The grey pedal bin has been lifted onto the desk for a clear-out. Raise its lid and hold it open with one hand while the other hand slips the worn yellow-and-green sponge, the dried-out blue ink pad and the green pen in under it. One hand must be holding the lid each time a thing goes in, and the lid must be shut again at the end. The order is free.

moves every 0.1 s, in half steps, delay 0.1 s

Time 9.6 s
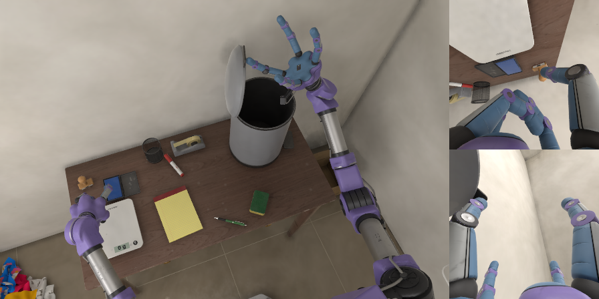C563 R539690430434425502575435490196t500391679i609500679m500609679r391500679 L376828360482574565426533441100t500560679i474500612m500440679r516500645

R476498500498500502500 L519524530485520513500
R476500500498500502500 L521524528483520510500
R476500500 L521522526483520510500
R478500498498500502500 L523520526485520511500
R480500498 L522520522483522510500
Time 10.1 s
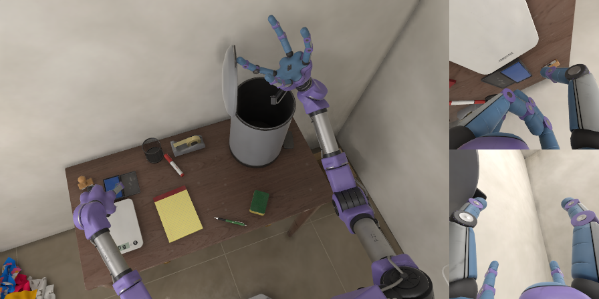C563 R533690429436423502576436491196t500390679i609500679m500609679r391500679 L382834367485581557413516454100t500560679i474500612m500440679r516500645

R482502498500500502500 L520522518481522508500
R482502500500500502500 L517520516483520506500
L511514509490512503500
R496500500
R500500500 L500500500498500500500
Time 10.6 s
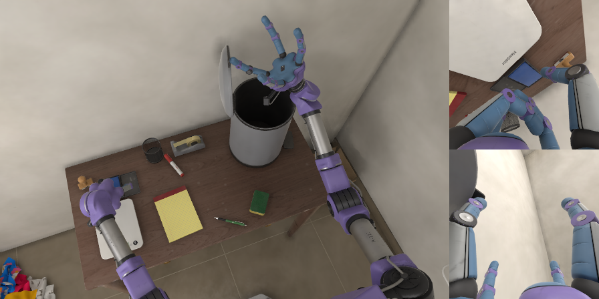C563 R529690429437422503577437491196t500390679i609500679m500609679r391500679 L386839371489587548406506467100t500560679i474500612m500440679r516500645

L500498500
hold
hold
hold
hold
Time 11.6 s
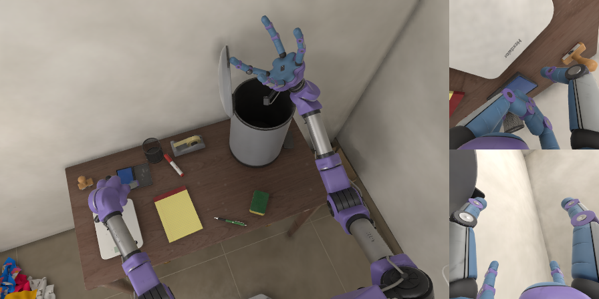C563 R529690429437422503577437491196t500390679i609500679m500609679r391500679 L393844379488585551405505469100t500560679i474500612m500440679r516500645

L518528518504500502500
L509526507
L502524502
L500522500
L500520500
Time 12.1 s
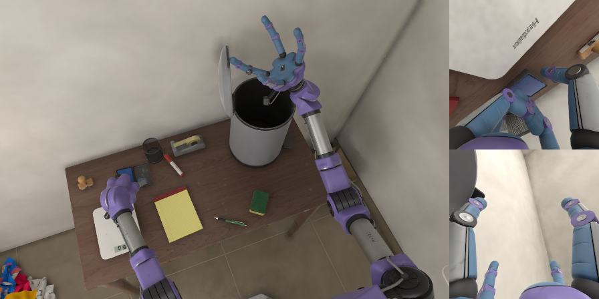C563 R529690429437422503577437491196t500390679i609500679m500609679r391500679 L397851382487584553405505470100t500560679i474500612m500440679r516500645

L500514500
hold
hold
hold
Lt500487501m500507502
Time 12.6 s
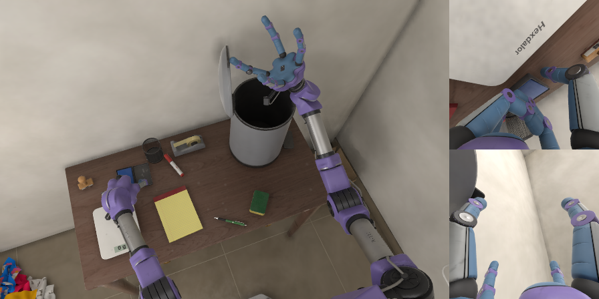C563 R529690429437422503577437491196t500390679i609500679m500609679r391500679 L397853382487583554405505470100t500560679i474500612m500440679r516500645

hold
Lt500486500m500508501
Lt500490499m500510499
Lm500510499
Lm500510499
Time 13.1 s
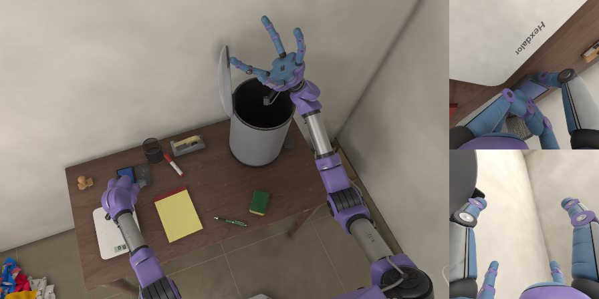C563 R529690429437422503577437491196t500390679i609500679m500609679r391500679 L397853382487583554405505470070t500542679i474500612m500452680r516500645

Lt500496499m500510499
Lt500493497m500512497
Lt500490496m500513496
Lt500488495m500513496
Lt500487494
Lt500485493
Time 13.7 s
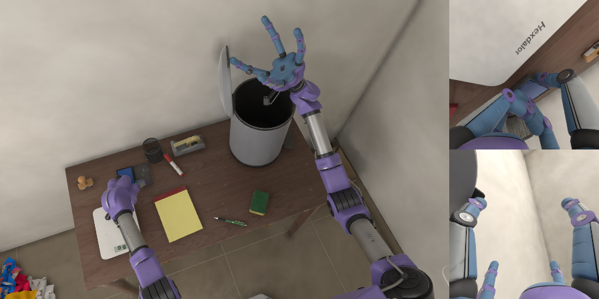C563 R529690429437422503577437491196t500390679i609500679m500609679r391500679 L397853382487583554405505470067t500541679i474500612m500454681r516500645

hold
L502500498500494500500
L506500497500482500500
L513502495500474502500
L514500499500470502500
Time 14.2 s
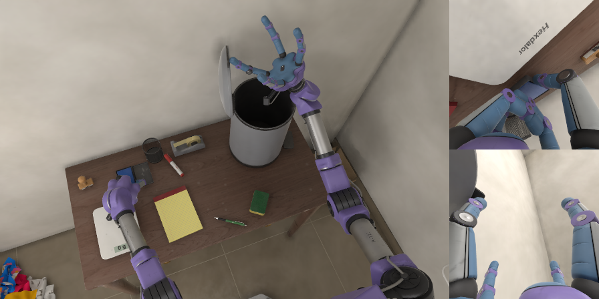C563 R529690429437422503577437491196t500390679i609500679m500609679r391500679 L397853382483583552408505462067t500538677i474500612m499452681r516500645

L518502504500470502500
L518500506500470502500
L521502508500470500500
L521500508500470502500
L523500510500470502500
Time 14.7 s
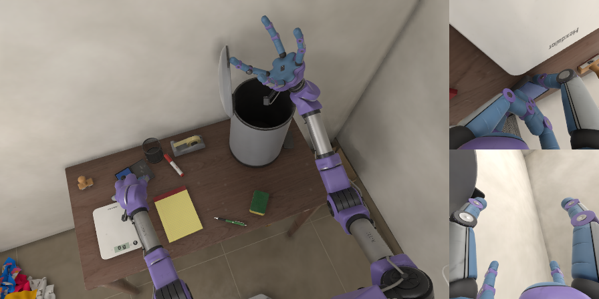C563 R529690429437422503577437491196t500390679i609500679m500609679r391500679 L402853383470583546421506439067t500538677i474500612m499452681r516500645

L523500510500470502500
L523500508498472500500
L523500506498472500500
L524500502500472502500
L524500500500472502500
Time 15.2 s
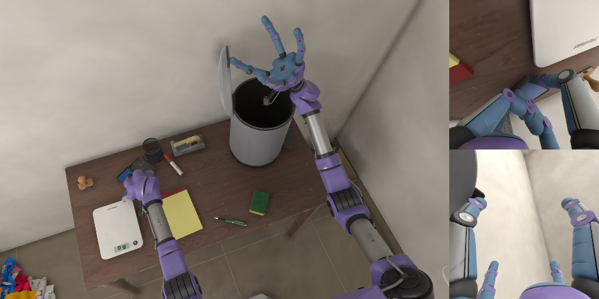C563 R529690429437422503577437491196t500390679i609500679m500609679r391500679 L407853384459583537440506420067t500538677i474500612m499452681r516500645

L523502494498472500500
L519500492498472500500
L519500488498474502500
L518500486498476502500
L518502486498476500500
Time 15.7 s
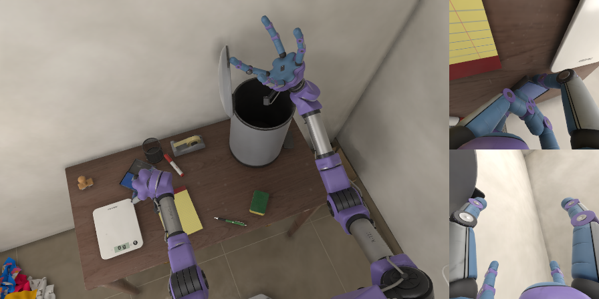C563 R529690429437422503577437491196t500390679i609500679m500609679r391500679 L413853382451583526461505408067t500538677i474500612m499452681r516500645

L516500485498476500500
L516500485498476500500
L518500484498474500500
L513500487500480500500
hold
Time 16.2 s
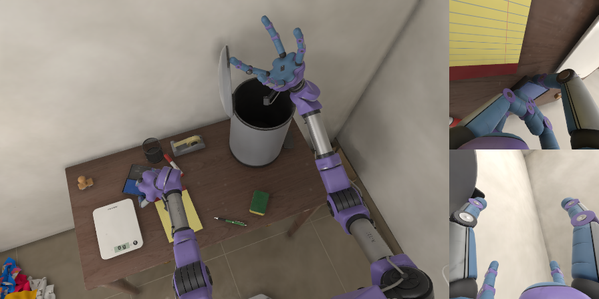C563 R529690429437422503577437491196t500390679i609500679m500609679r391500679 L417853378447583514483506402067t500538677i474500612m499452681r516500645

L500500496498498500500
hold
hold
Lt500514501m500491501
Lt500521504m500486502
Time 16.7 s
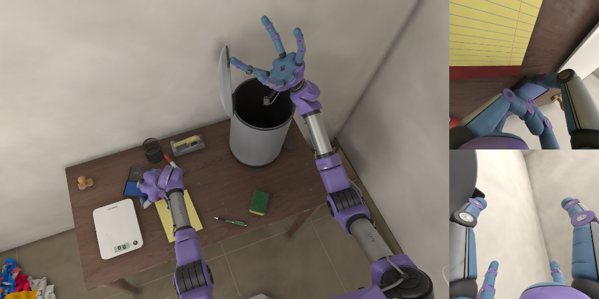C563 R529690429437422503577437491196t500390679i609500679m500609679r391500679 L417853377446583513485505401067t500538677i474500612m499452681r516500645

Lt500521504
Lt500522502m500486501
Lt500519500m501490500
Lt500520499m501491499
Lt500520498m501491499
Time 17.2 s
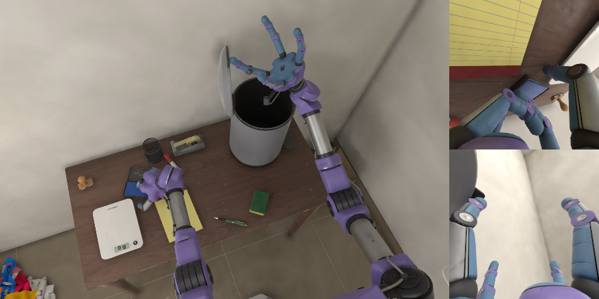C563 R529690429437422503577437491196t500390679i609500679m500609679r391500679 L417853377446583512485505401120t500573681i474500612m499433683r516500645

Lt500518497m500491499
Lt500506498m500492498
Lt500497500m500493498
Lt500494501m500493498
Lm500494498
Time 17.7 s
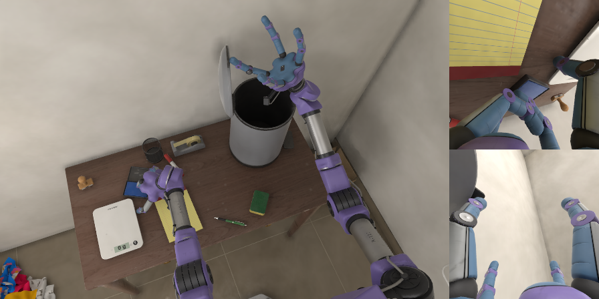C563 R529690429437422503577437491196t500390679i609500679m500609679r391500679 L417853377446583512485505401147t500587679i474500612m500421680r516500645

hold
L500482502
L496450504498502500500m500499500
L490434503496512498500
L480446502490524497500
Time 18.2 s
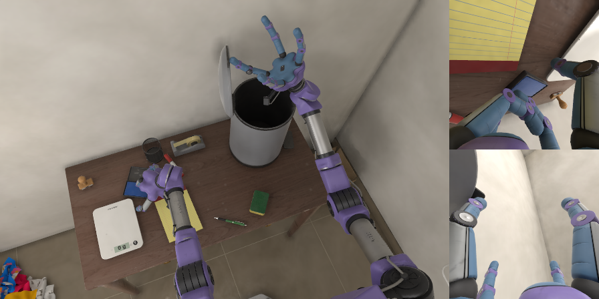C563 R529690429437422503577437491196t500390679i609500679m500609679r391500679 L417846378447584513483504402150t500585679i474500612m500416679r516500645

L474466499488532495500
L473472505490534495500
L479478506493536493500
L483484506494536495500
L485492507494536495500
